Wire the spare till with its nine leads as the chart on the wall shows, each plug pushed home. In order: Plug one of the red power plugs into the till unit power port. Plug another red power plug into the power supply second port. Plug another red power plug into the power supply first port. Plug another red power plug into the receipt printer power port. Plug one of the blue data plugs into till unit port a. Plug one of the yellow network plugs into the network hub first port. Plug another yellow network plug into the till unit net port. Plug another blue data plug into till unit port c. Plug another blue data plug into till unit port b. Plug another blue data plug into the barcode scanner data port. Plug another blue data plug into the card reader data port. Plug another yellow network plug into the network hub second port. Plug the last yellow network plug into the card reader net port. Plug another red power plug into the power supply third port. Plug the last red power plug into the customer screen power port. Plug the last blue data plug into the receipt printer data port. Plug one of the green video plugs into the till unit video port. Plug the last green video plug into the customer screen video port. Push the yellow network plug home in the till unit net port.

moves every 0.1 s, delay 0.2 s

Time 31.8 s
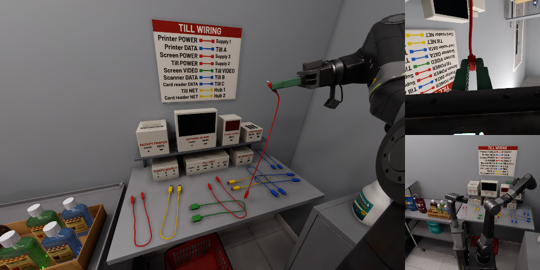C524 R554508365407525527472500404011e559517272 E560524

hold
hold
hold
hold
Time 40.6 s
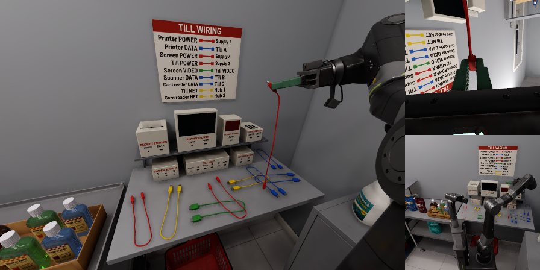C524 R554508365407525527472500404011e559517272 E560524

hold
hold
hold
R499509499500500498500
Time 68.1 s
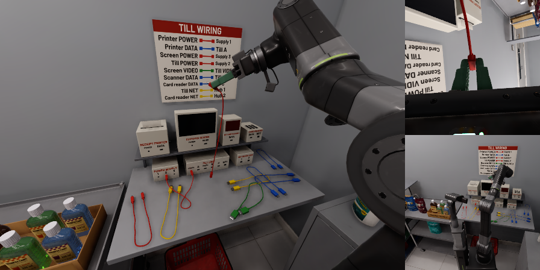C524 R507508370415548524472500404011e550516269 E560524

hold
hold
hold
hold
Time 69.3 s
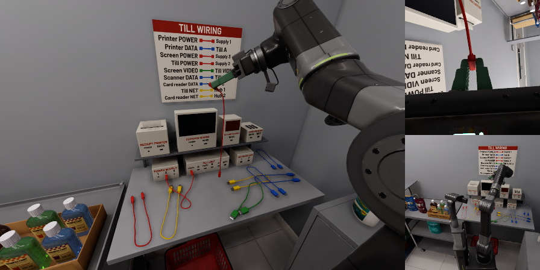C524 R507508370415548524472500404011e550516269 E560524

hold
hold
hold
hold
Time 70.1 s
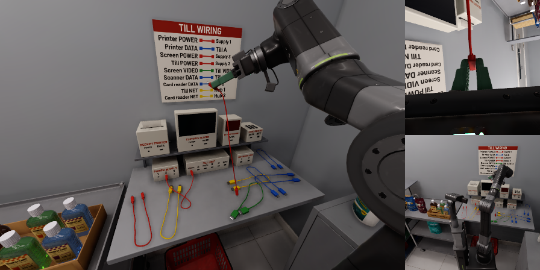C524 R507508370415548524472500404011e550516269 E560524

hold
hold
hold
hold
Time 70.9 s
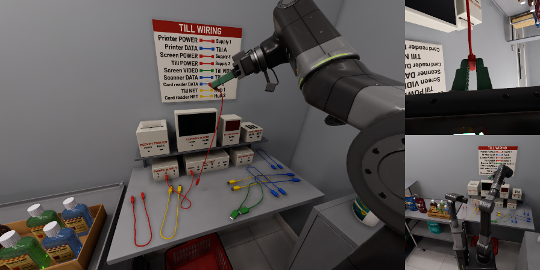C524 R507508370415548524472500404011e550516269 E560524

hold
hold
hold
hold
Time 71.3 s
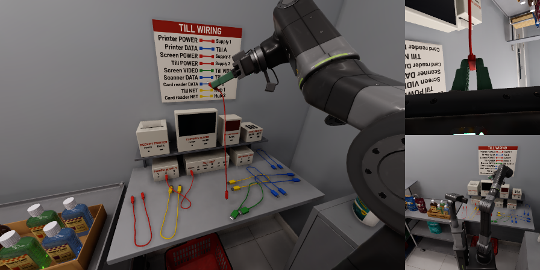C524 R507508370415548524472500404011e550516269 E560524

hold
hold
hold
hold
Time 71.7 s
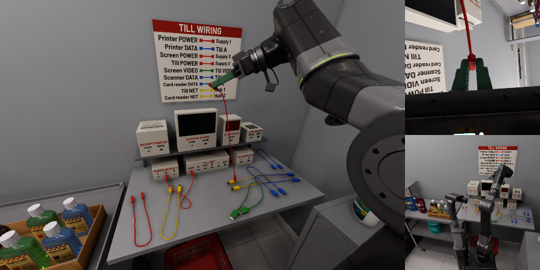C524 R507508370415548524472500404011e550516269 E560524

hold
hold
hold
hold
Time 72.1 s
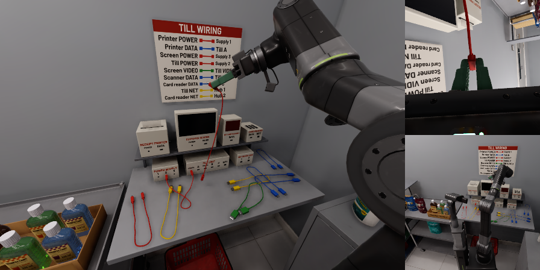C524 R507508370415548524472500404011e550516269 E560524

hold
hold
hold
hold
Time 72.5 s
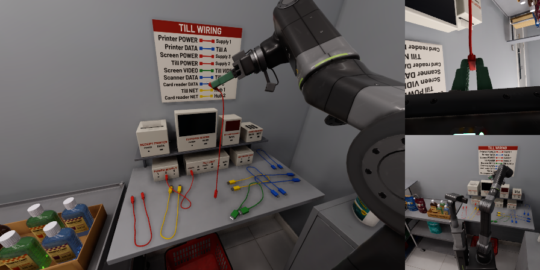C524 R507508370415548524472500404011e550516269 E560524

hold
hold
hold
hold
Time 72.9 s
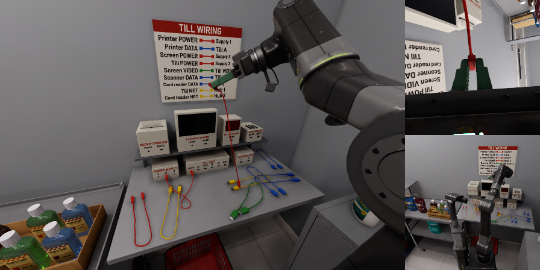C524 R507508370415548524472500404011e550516269 E560524

hold
hold
hold
hold
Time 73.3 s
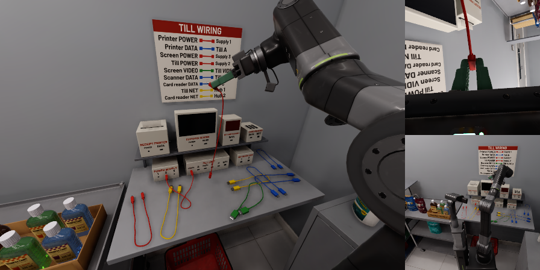C524 R507508370415548524472500404011e550516269 E560524

hold
hold
hold
hold
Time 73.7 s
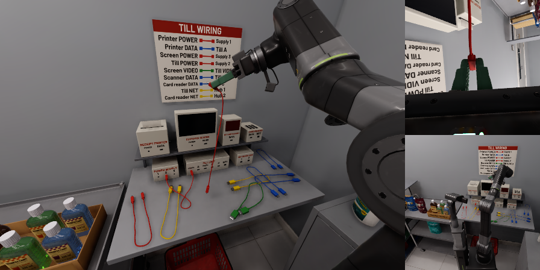C524 R507508370415548524472500404011e550516269 E560524

hold
hold
hold
hold
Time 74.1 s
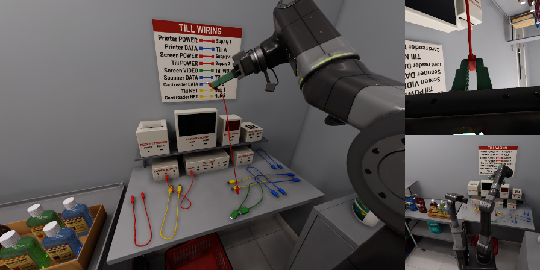C524 R507508370415548524472500404011e550516269 E560524

hold
hold
hold
hold
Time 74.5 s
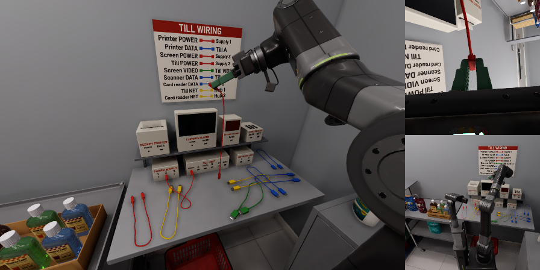C524 R507508370415548524472500404011e550516269 E560524

hold
hold
hold
hold
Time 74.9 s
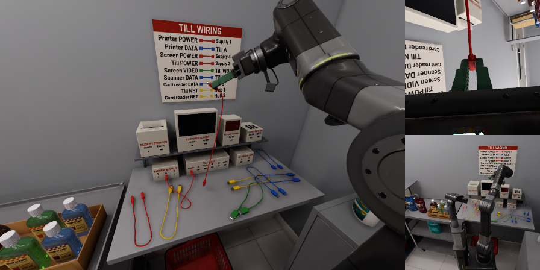C524 R507508370415548524472500404011e550516269 E560524

hold
hold
hold
hold
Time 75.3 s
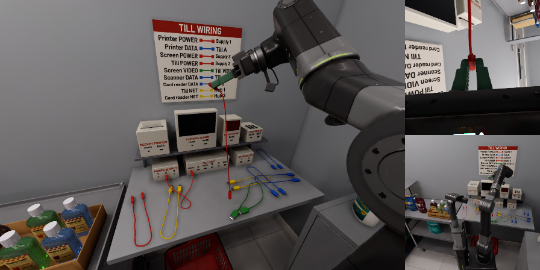C524 R507508370415548524472500404011e550516269 E560524

hold
hold
hold
hold
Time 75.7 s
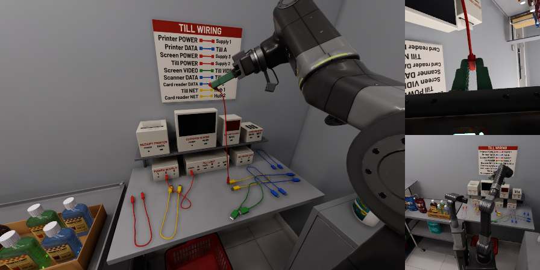C524 R507508370415548524472500404011e550516269 E560524

hold
hold
hold
hold
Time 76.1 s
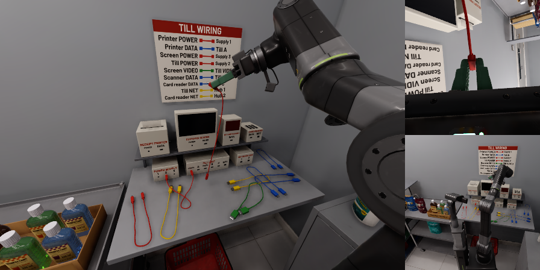C524 R507508370415548524472500404011e550516269 E560524

hold
hold
hold
hold
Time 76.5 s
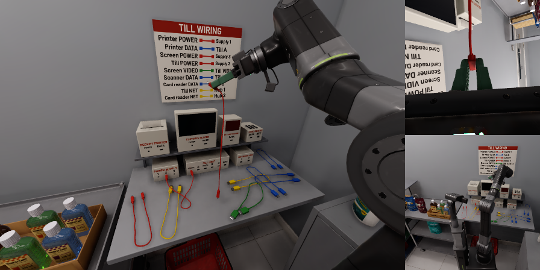C524 R507508370415548524472500404011e550516269 E560524

hold
hold
hold
hold
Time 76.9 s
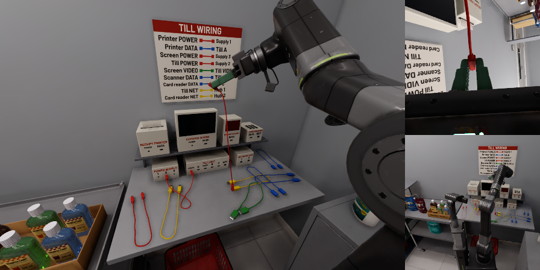C524 R507508370415548524472500404011e550516269 E560524

hold
hold
hold
hold
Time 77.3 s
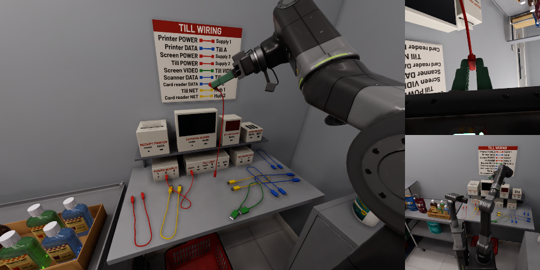C524 R507508370415548524472500404011e550516269 E560524

hold
hold
hold
hold
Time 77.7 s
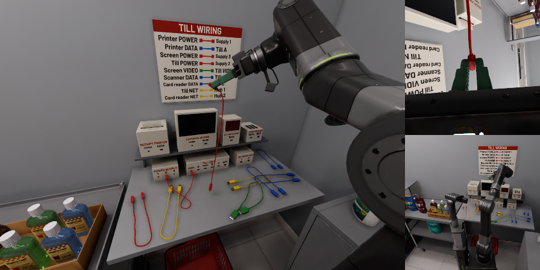C524 R507508370415548524472500404011e550516269 E560524

hold
hold
hold
hold
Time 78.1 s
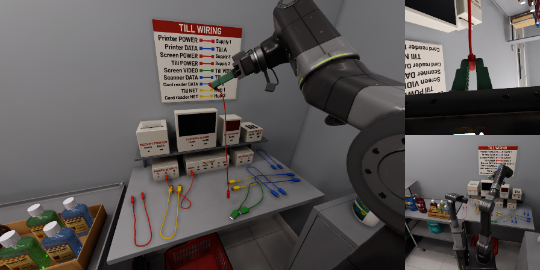C524 R507508370415548524472500404011e550516269 E560524

hold
hold
hold
hold
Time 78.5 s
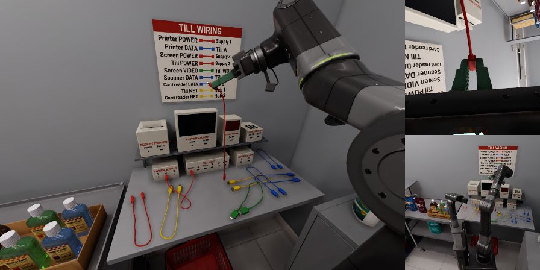C524 R507508370415548524472500404011e550516269 E560524

hold
hold
hold
hold
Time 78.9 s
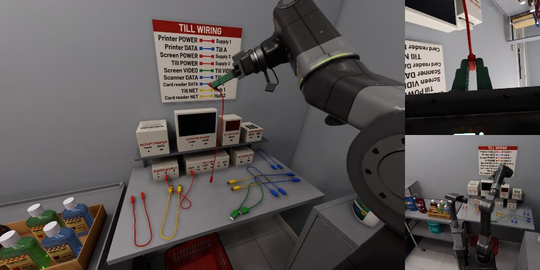C524 R507508370415548524472500404011e550516269 E560524

hold
hold
hold
hold
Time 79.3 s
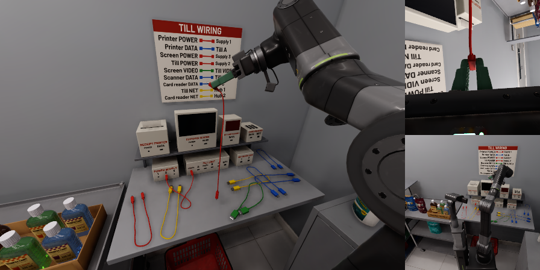C524 R507508370415548524472500404011e550516269 E560524

hold
hold
hold
hold
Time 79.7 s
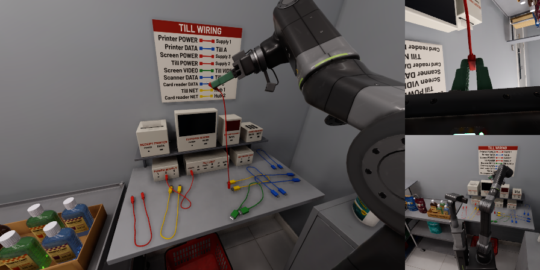C524 R507508370415548524472500404011e550516269 E560524

hold
hold
hold
hold
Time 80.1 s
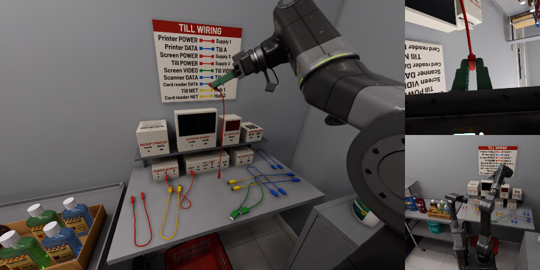C524 R507508370415548524472500404011e550516269 E560524

hold
hold
hold
R500509499500500498500
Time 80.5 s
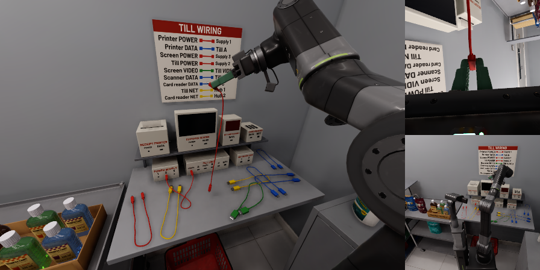C524 R507508370415548524472500404011e550516269 E560524

R497520498499500497500
R490528496498500495500
R483534494498500493500
R474540492497500490500
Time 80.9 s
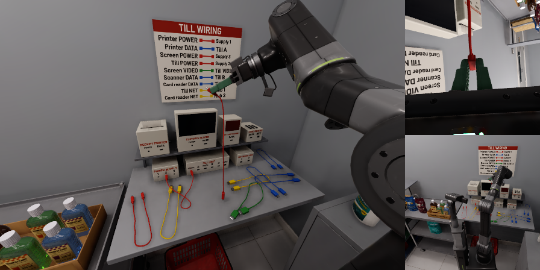C524 R505516370418552524472500404011e549516267 E560524

R468545490496500488500
R464548489496500486500
R463550488496500485500
R463551488496501484500
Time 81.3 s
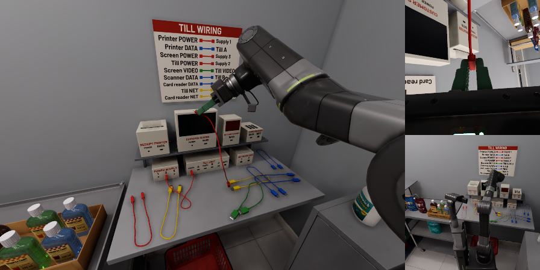C524 R491536366428566520472499404011e548516263 E560524

R463551488496503485500
R463550487495510488500
R465549488496518490500
R467546490497523493500
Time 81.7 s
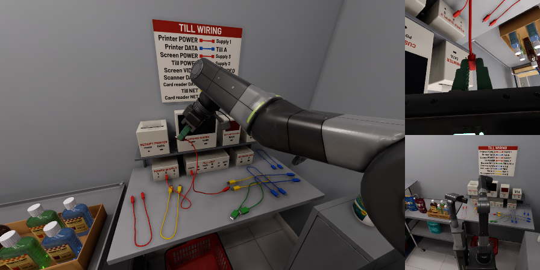C524 R475559361446582520465499406011e545516264 E560524

R470544493498527497500
R473542496499529499500
R476541500500529500500
R478543507500529500500
